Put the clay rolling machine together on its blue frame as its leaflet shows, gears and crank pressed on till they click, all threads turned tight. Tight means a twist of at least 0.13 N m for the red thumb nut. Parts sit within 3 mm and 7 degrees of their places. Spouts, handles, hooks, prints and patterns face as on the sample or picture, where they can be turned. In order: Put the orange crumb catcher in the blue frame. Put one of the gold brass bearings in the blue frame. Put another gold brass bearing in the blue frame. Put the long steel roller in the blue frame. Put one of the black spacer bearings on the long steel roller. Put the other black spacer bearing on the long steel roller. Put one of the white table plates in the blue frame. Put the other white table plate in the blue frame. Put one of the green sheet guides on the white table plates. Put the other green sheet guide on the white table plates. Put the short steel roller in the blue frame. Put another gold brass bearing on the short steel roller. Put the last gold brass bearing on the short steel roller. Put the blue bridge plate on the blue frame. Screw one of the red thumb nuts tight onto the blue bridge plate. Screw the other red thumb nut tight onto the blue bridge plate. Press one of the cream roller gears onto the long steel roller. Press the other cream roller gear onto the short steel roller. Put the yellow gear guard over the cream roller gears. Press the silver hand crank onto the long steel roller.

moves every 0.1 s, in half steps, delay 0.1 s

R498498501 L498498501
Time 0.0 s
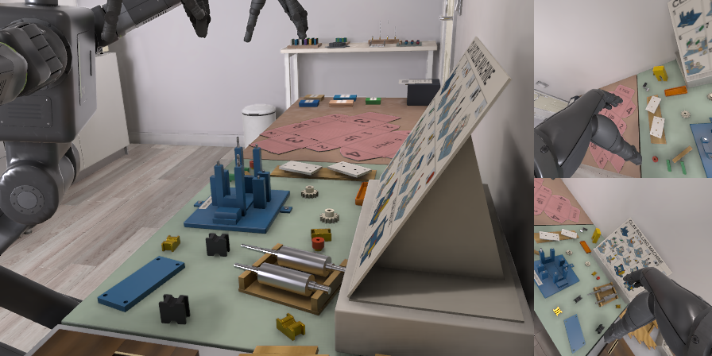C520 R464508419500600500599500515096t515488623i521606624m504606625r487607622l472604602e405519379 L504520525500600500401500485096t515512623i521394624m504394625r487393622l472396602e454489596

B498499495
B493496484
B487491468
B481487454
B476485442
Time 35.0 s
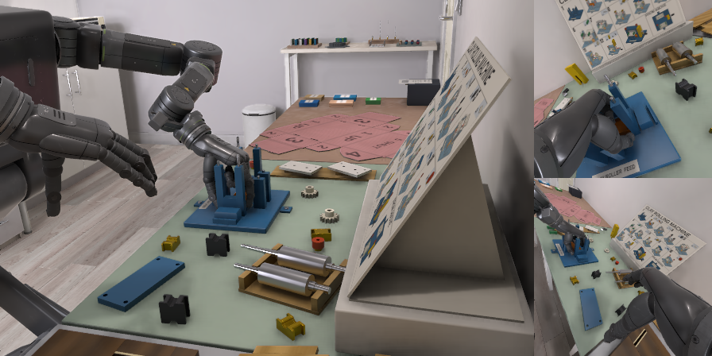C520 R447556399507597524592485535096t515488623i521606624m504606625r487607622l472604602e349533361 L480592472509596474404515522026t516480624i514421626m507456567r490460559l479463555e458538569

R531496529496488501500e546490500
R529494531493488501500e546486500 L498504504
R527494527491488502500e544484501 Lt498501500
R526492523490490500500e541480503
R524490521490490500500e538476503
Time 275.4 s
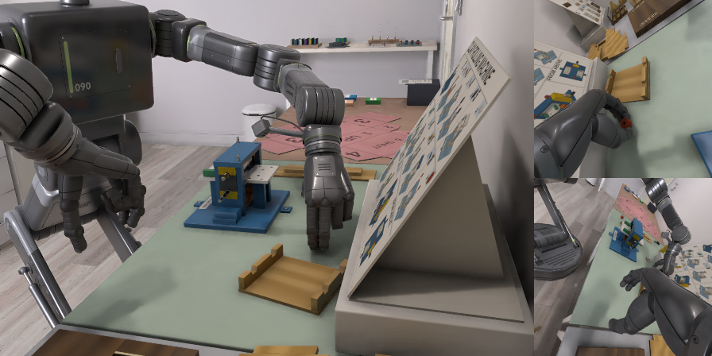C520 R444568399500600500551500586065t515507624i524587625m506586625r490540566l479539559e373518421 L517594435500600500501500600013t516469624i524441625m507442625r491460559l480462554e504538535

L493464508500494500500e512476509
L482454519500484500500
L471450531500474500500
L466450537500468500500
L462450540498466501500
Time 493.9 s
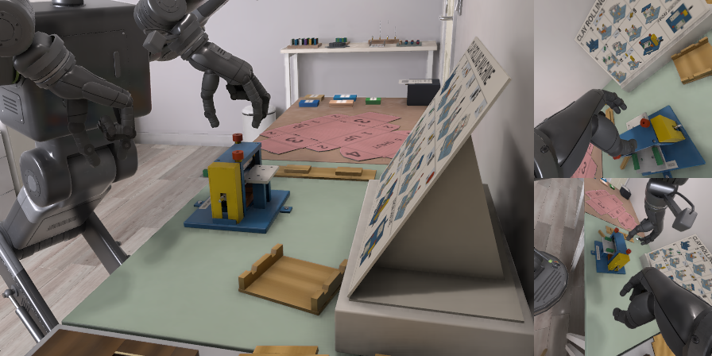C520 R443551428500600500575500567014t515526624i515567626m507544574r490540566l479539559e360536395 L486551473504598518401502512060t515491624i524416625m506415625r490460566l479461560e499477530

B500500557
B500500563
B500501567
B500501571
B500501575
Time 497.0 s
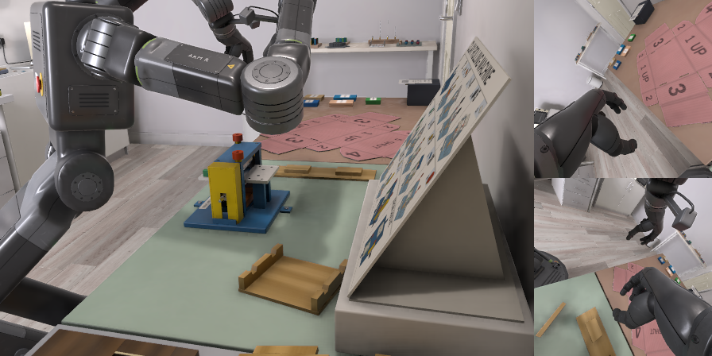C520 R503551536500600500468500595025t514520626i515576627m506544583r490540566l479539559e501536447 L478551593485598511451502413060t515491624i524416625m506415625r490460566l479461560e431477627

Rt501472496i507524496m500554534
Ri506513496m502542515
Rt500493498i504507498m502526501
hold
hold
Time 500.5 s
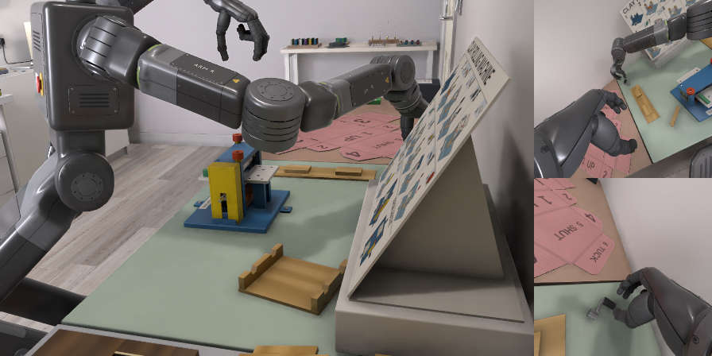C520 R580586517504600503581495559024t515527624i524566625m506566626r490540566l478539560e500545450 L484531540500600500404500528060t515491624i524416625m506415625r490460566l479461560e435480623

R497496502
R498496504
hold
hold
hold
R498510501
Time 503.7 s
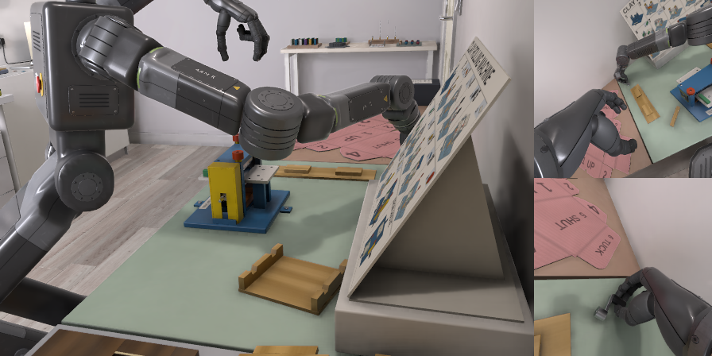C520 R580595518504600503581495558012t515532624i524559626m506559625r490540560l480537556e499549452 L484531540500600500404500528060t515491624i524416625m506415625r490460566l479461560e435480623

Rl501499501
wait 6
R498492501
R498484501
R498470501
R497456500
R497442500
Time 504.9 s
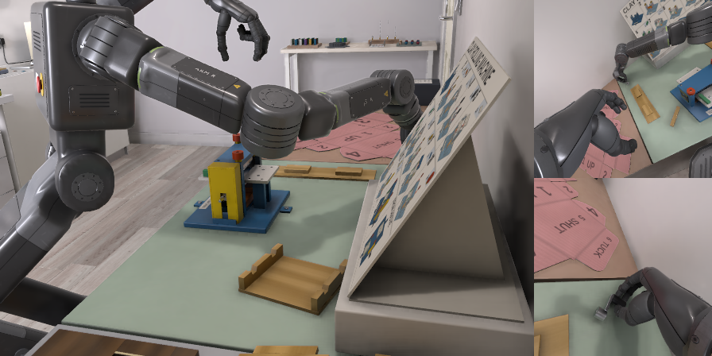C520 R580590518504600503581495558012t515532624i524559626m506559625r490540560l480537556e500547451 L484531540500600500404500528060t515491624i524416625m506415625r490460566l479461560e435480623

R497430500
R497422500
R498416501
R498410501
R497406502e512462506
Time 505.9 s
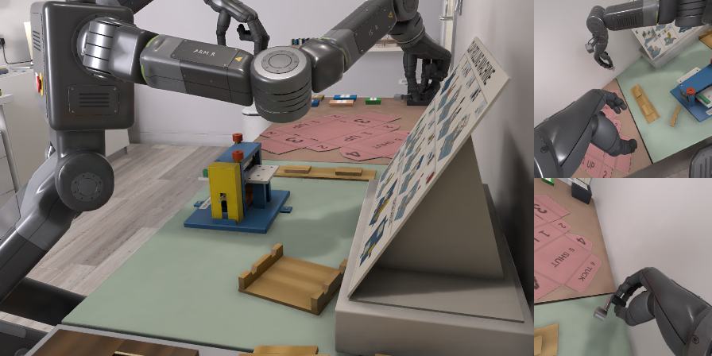C520 R580552518504600503581495558012t515532624i524559626m506559625r490540560l480537556e505533453 L484531540500600500404500528060t515491624i524416625m506415625r490460566l479461560e435480623

hold
hold
hold
B499502497
B495507487
B490514473
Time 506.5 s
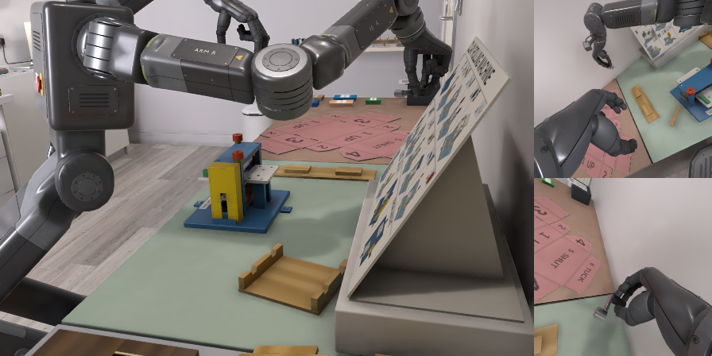C520 R580551517504600503581495558012t515532624i524559626m506559625r490540560l480537556e502532453 L484531540500600500404500529060t515491624i524416625m506415625r490460566l479461560e436479623

B484521458
B480528447
R493494501 B478533437
B476536432
B475537429
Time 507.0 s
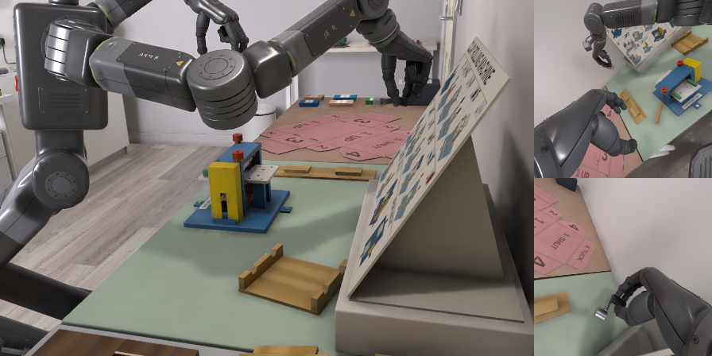C520 R559550490505600502591494541012t515532624i524559626m506559625r490540560l480537556e468532441 L469531531500600500411500546060t515491624i524416625m506415625r490460566l479461560e438479622

B475537429
B477535433
B479532438
B482527448
B485521459
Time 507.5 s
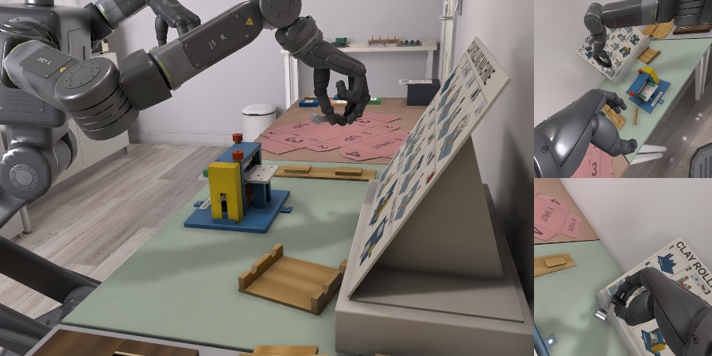C520 R524551461505600501598495517012t515532624i524559626m506559625r490540560l480537556e426532437 L448531523500600500426500567060t515491624i524416625m506415625r490460566l479461560e441480619

B490513474
B496506488
hold
hold
hold
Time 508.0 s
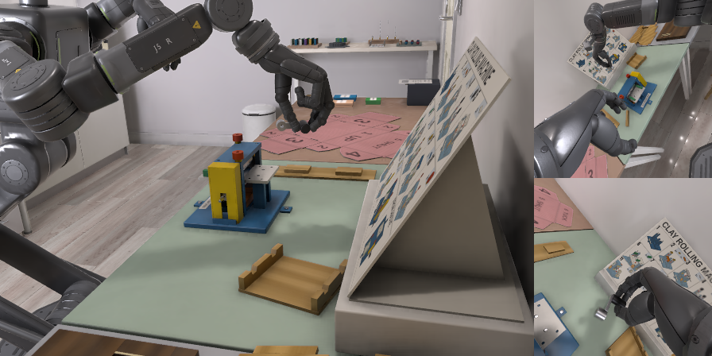C520 R515551455505600501599495510012t515532624i524559626m506559625r490540560l480537556e417533437 L443531522500600500431500572060t515491624i524416625m506415625r490460566l479461560e441480618

hold
hold
hold
hold
hold
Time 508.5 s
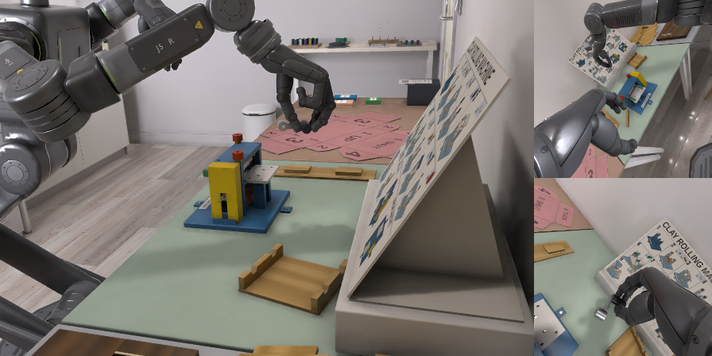C520 R514551455505600501599495510012t515532624i524559626m506559625r490540560l480537556e417532437 L442531522500600500431500572060t515491624i524416625m506415625r490460566l479461560e441479619

hold
R487488500500502497500 L504490505500498500500
R475482494499506493500 L512482509500494500500
R451490483498514484500 L529484518500488500500
R430502476497522477500 L547490524500482500500
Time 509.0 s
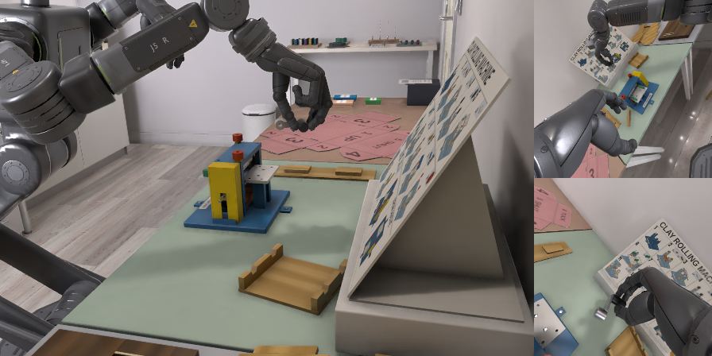C520 R511549454509600500599491507012t515532624i524559626m506559625r490540560l480537556e410533432 L445529523500600500428500570060t515491624i524416625m506415625r490460566l479461560e441479620

R418512473497524474500 L559496530500478500500
R413518474499524473500 L566500532499476498500
R413528474499526473500 L570504534499474498500e501506514
R416538474499524473500 L577504536500472500500e500504510
R426558480497520477500 L580504537500472500500e502506506
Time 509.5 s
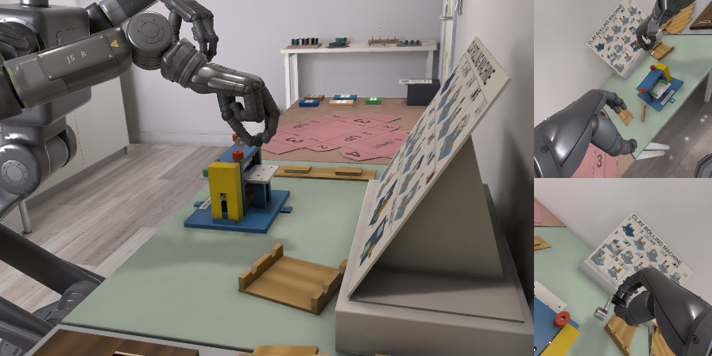C520 R490555445534594492593465484012t515532624i524559626m506559625r490540560l480537556e376524420 L463529531500600500415500552060t515491624i524416625m506415625r490460566l479461560e441481625

R440574486499516483500 L577504536502472499500e502506503
R465578492501510489500 L569504532502474499500e504508499
R485576497501506494500 L559504527499478498500e504508499
R494558499 L543502522499484498500e502502499
R498538501 L528500516500490500500
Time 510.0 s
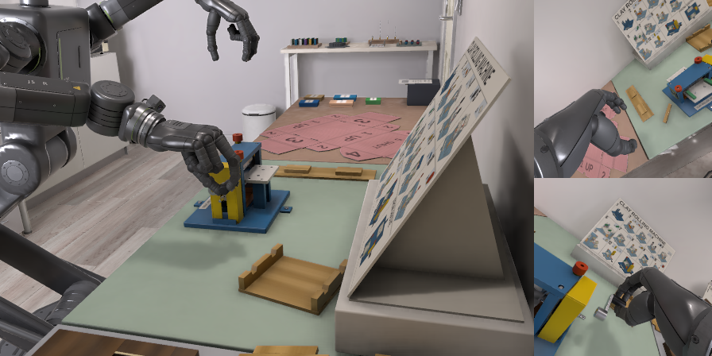C520 R480575442544589488586455475012t515532624i524559626m506559625r490540560l480537556e370520419 L482531540500600500405500531060t515491624i524416625m506415625r490460566l479461560e442483626

R498514501 L512498509502494499500
hold
R498498501
hold
hold
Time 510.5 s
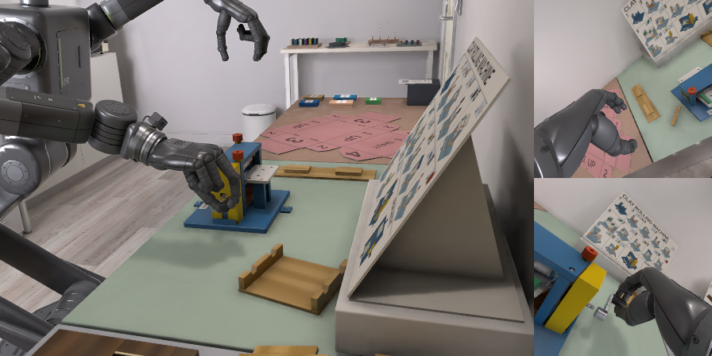C520 R479579442544589488586455475012t515532624i524559626m506559625r490540560l480537556e371522419 L484531541500600501404500527060t515491624i524416625m506415625r490460566l479461560e442483626

hold
R497496500
hold
R497496500
hold
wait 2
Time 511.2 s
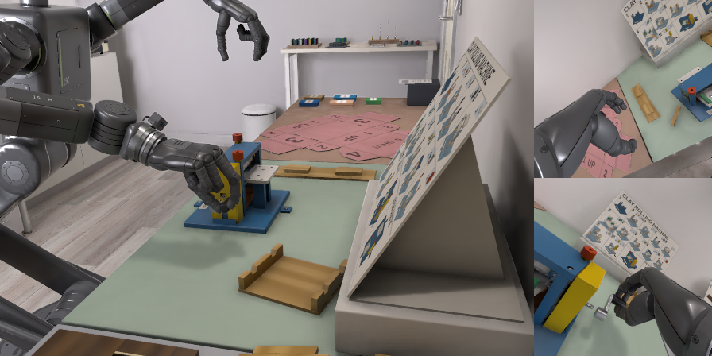C520 R479579441544589487586455475012t515532624i524559626m506559625r490540560l480537556e371521419 L484531541500600501404500527060t515491624i524416625m506415625r490460566l479461560e442483625

R502494506500498500500
R505492509500496500500
R503494510
R501496512
R501496512
R503496513
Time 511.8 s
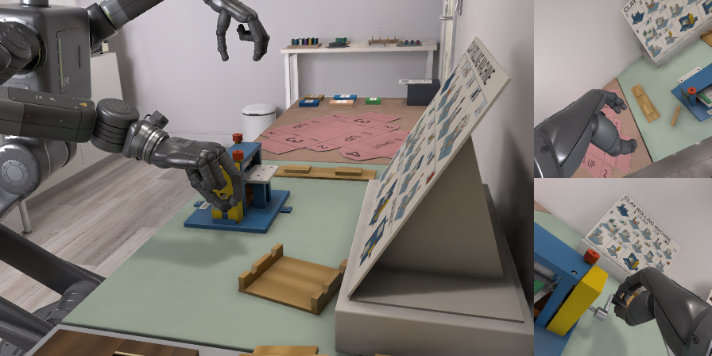C520 R480578443544589488586455477012t515532624i524559626m506559625r490540560l480537556e372523419 L484531541500600501404500527060t515491624i524416625m506415625r490460566l479461560e442483625

R502496516
R502496516
R501496512
hold
hold
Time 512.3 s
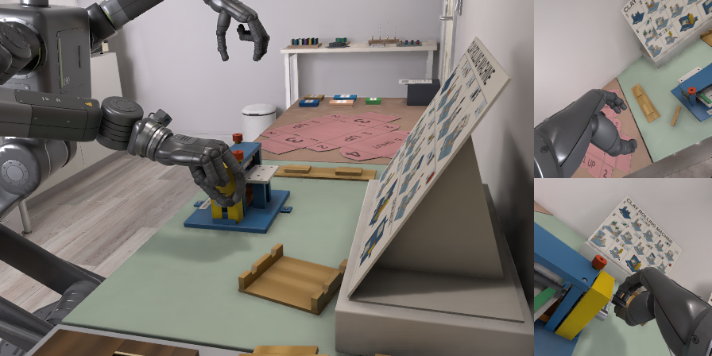C520 R481578446544589488586455477012t514532624i524559626m506559625r490540560l480537556e373525419 L484531541500600501404500527060t515491624i524416625m506415625r490460566l479461560e442483625

hold
R500506500
R504518499
R504526499
R501528502
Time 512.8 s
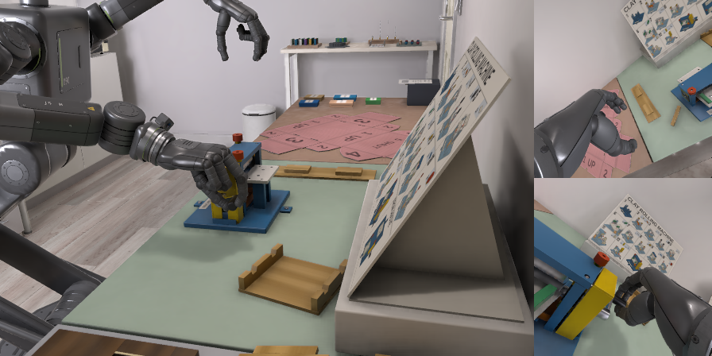C520 R482582446544589488586455477011t514534623i524560626m506561626r490540560l480537556e374527420 L484531541500600500404500527060t515491624i524416625m506415625r490460566l479461560e442483625

R497530502
R492530503
R487528506
R482524506
R479518509
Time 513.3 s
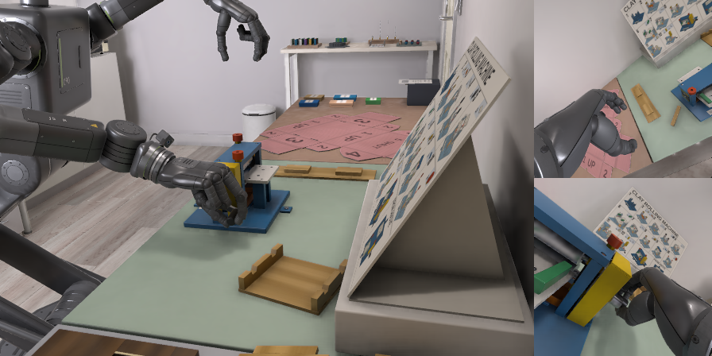C520 R480590446543589488586455477009t515535623i524560626m506560626r490540560l480537556e374529420 L485531541500600501404500527060t515491624i524416625m506415625r490460566l479461560e442483625

R475512510
R470506511l500499500
R469500512i499494498
R470490513t501507498
R474484513m500496498
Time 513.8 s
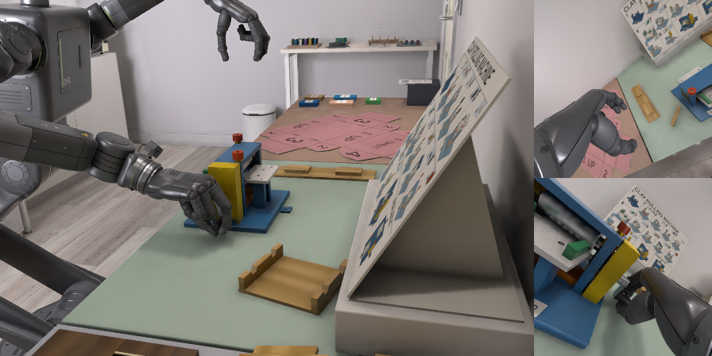C520 R473594448543590488586455476003t515539622i524559626m506556624r490540560l479536556e372526419 L485531541500600501404500527060t515491624i524416625m506415625r490460566l479461560e442483626

R485484510m500498498
Rt500506498m500499499
hold
hold
R503488508
R504488512
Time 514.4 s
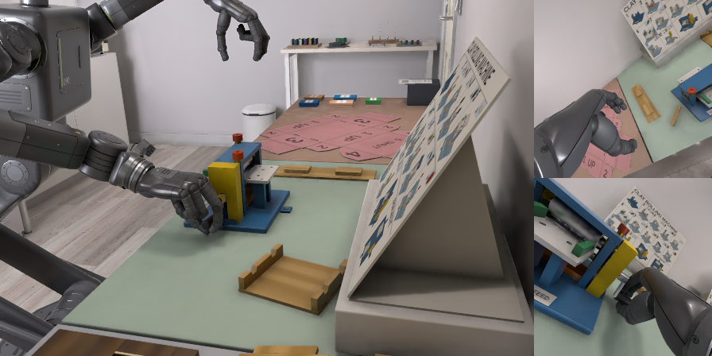C520 R471593449543590488586455476002t515539622i524557625m506555624r490540560l479536556e371525419 L484531541500600501404500527060t515491624i524416625m506415625r490460566l479461560e442483626

R505486516
R506486521 L498498504
R507486525i500498499
R507486528
R509486534
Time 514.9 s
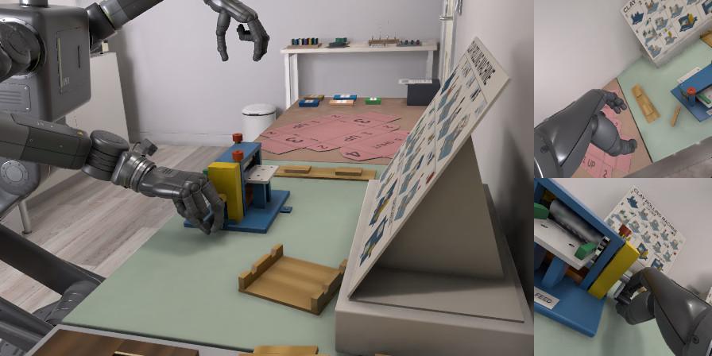C520 R471593450543589488586455475003t514538622i522557625m506556624r490540560l479536556e372528419 L484531540500600501404500527060t515491624i524416625m506415625r490460566l479461560e442483626

R510486538
R508484537
hold
hold
R506484523i501499500
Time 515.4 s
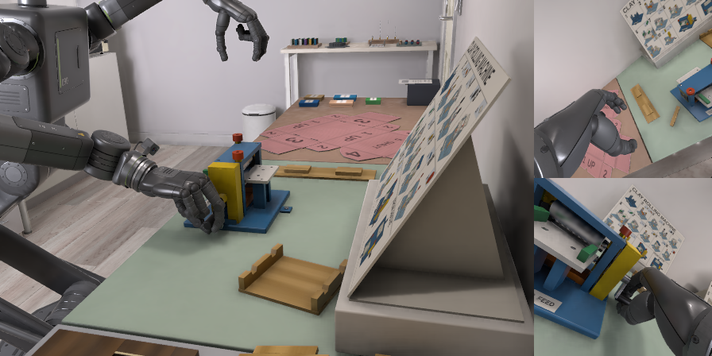C520 R472593451544589488585455473002t513538622i521556625m506556624r490540560l479536556e373529420 L484531540500600501404500527060t515491624i524416625m506415625r490460566l479461560e442483626

R504484515
R499484506
R498486497
R498486491
R497486490
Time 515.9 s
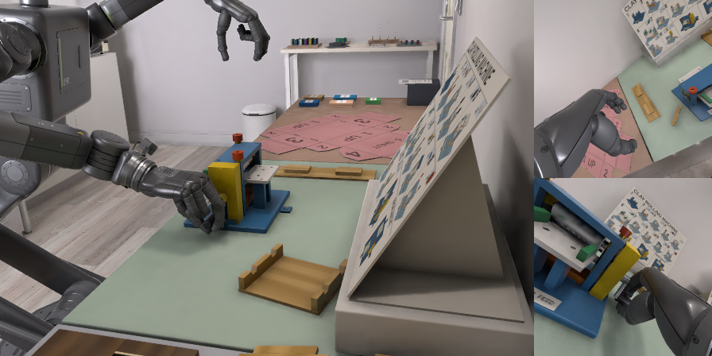C520 R472593450543589490586455476004t514538623i522557625m506556624r490540560l479536556e372525419 L485531542500600500404500527060t515491624i524416625m506415625r490460566l479461560e442483626

R497486490
Rt499508497
hold
R501490494t497508497
hold
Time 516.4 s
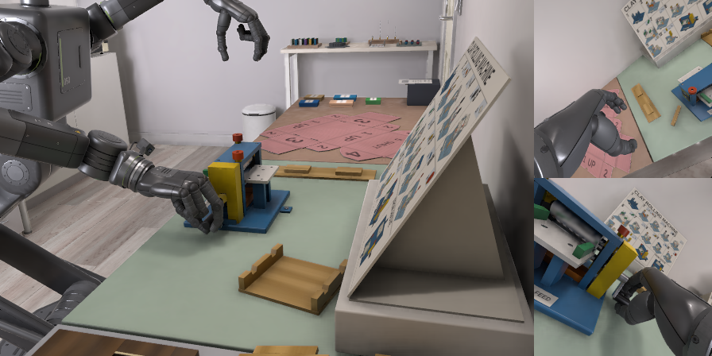C520 R471593449543589489586455477005t516537623i523557625m506556624r490540560l479536556e371524419 L484531541500600501404500527060t515491624i524416625m506415625r490460566l479461560e442483626

R506492495
R515494496
R518494494
R515492493
R509490495m500499500
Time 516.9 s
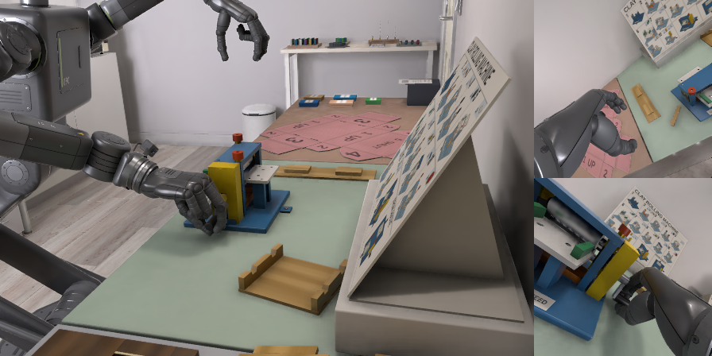C520 R473593449543589489586455477005t515536623i523556625m506555624r490540560l479536556e372527419 L484531541500600501404500527060t515491624i524416625m506415625r490460566l479461560e442483625

R505490496
hold
Rm500499499
hold
R499488498
R496488498
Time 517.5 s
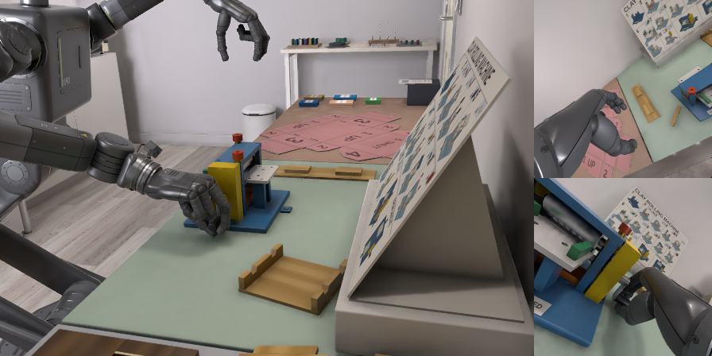C520 R474594448544589489586455477004t515536623i522556625m506555623r490540560l479536556e373528419 L484531541500600501404500527060t515491624i524416625m506415625r490460566l479461560e442483626

hold
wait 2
Rt499505499
Rt500499500m500499500
Ri500501500m500501500
Rt499499499i500502500m500502500
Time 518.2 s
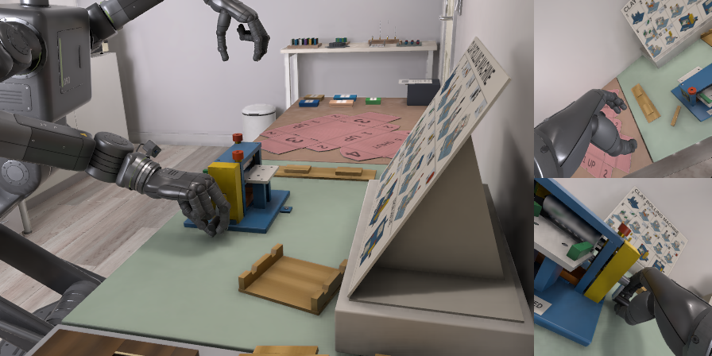C520 R474593448544589488586455477008t516532624i522555625m506555624r490540560l479536556e372527419 L484531541500600501404500527060t515491624i524416625m506415625r490460566l479461560e442483626

Rt499500499i500503500m500503500
Rt499500499i500504500m500504500
Rt499494500i500511500m500510501r500500502l500501501
Rt499492500i501510500m500510501
Rt499492500m500508501l500502503
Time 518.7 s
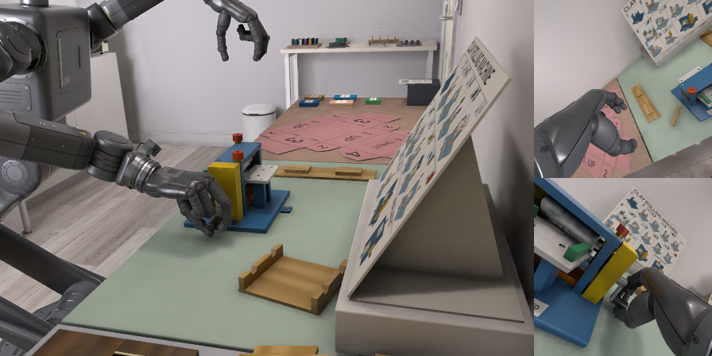C520 R474592448544589488586455477024t515526624i523566625m506565624r490540561l479537556e372527419 L484531541500600501404500527060t515491624i524416625m506415625r490460566l479461560e442483626

Rt499497501i501503501m500504501r500500502
Rt500501501r500500502
Ri500501500r500500502
R500498503m500501500r500500502l500501501
Rr500500502
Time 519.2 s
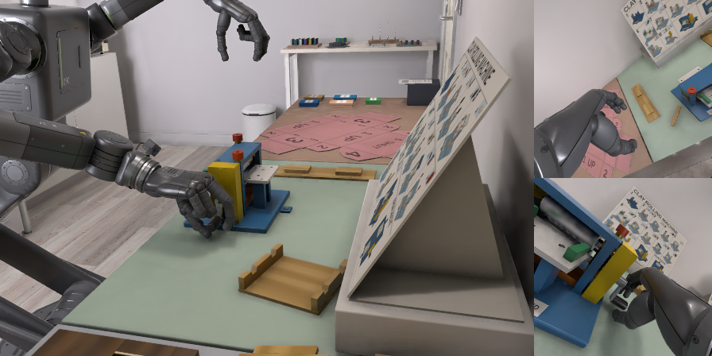C520 R474593448544589488586455477030t515524625i523569625m506569625r490540564l479539559e372527419 L484531541500600501404500527060t515491624i524416625m506415625r490460566l479461560e442483626

hold
Rr500500501
R497488500
R496474495
R494458489502500503500
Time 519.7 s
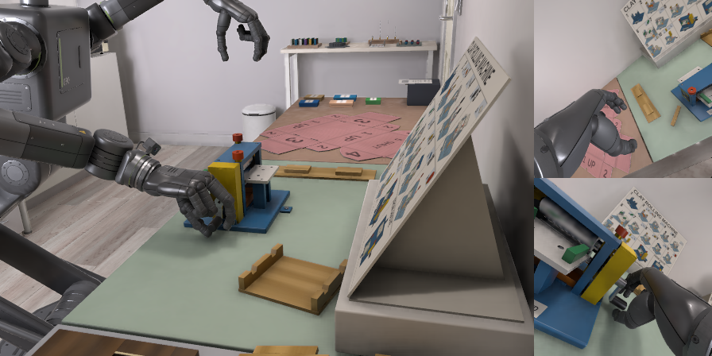C520 R474591448544589488586455477030t515524625i523569625m506569625r490540566l479539560e372525419 L484531541500600501404500527060t515491624i524416625m506415625r490460566l479461560e442483626

R494444482507500509500
R493438475512498519500
R492436471516498523500
R492436468517500525500e477458503
R492436468520500525500e482468504
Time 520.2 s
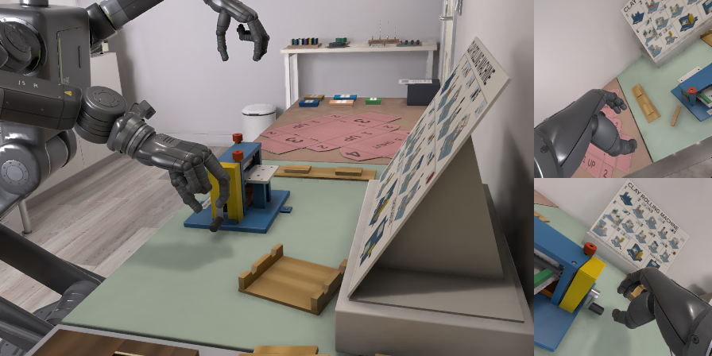C520 R472575440528596499592473473030t515524625i523569625m506569625r490540566l479539560e366512419 L484531541500600501404500527060t515491624i524416625m506415625r490460566l479461560e442483626

R492438471520498525500e487476503
R491440472520498525500
R491446476517498522500
R495458484514498517500
R495474491509498511500
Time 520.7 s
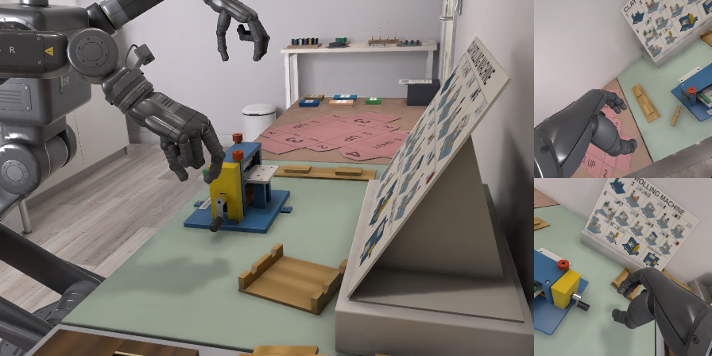C520 R470561433507599515596497472030t515524625i523569625m506569625r490540566l479539560e365510420 L484531541500600501404500527060t515491624i524416625m506415625r490460566l479461560e442483626

hold
hold
hold
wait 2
R497498502
hold
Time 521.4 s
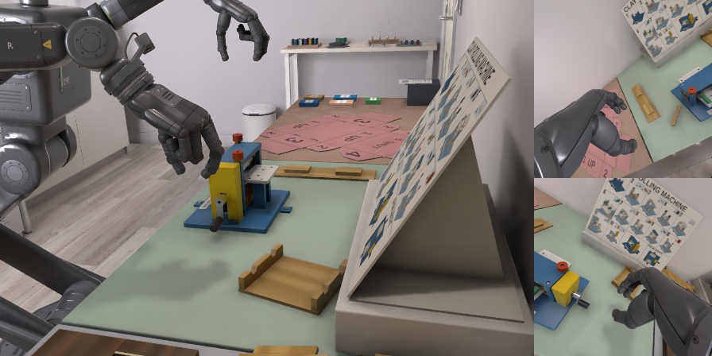C520 R469560433505598517596499472030t515524625i523569625m506569625r490540566l479539560e365510419 L484531541500600501404500527060t515491624i524416625m506415625r490460566l479461560e442483626

hold
hold
hold
hold
hold
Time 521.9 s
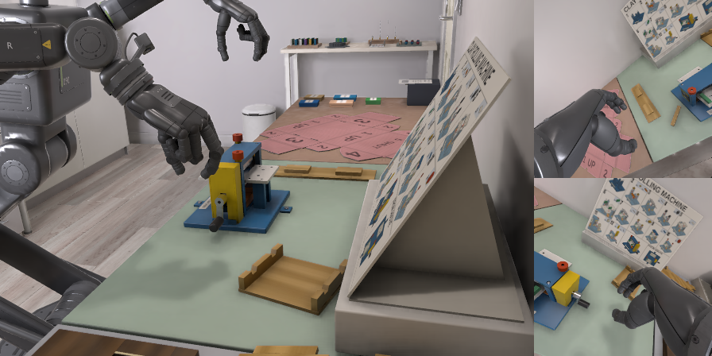C520 R469560433505598517596499472030t515524625i523569625m506569625r490540566l479539560e365510419 L484531541500600501404500527060t515491624i524416625m506415625r490460566l479461560e442483626

hold
hold
hold
hold
hold
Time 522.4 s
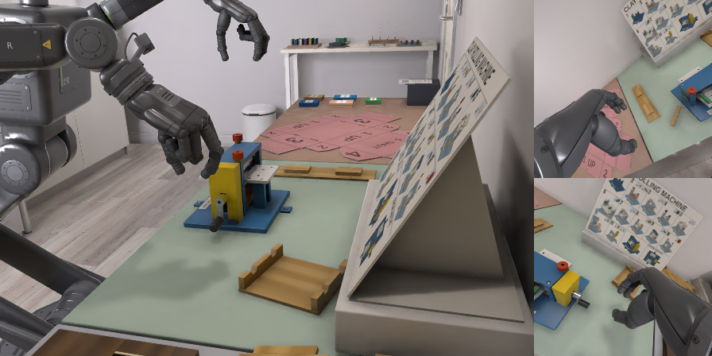C520 R469560433505598517596499472030t515524625i523569625m506569625r490540566l479539560e365510419 L484531541500600501404500527060t515491624i524416625m506415625r490460566l479461560e442483626

done
